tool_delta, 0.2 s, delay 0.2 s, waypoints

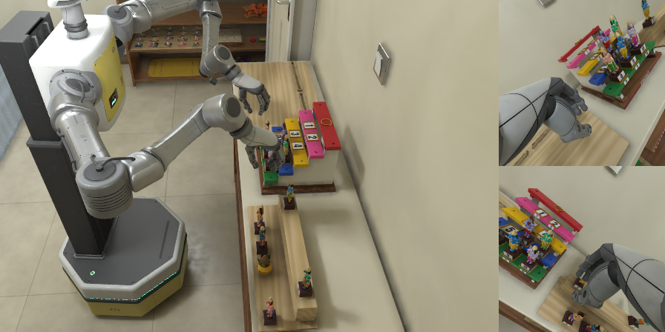R 51 834 903, 1 100 -1, 99 -1 10, 28, tips 15 28 134, 25 72 135, 6 73 135, -11 73 131. L 34 943 1312, 20 98 -7, -91 21 34, 27, tips 15 -29 134, 25 -72 135, 6 -73 135, -11 -73 131. Base. Camera 1045, 1 68 73, 100 -1 0

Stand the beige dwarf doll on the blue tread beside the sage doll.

R424484550499498495499t500500500m501499500 L499500500500500500499t500501500i500500500m500500501 B500500500
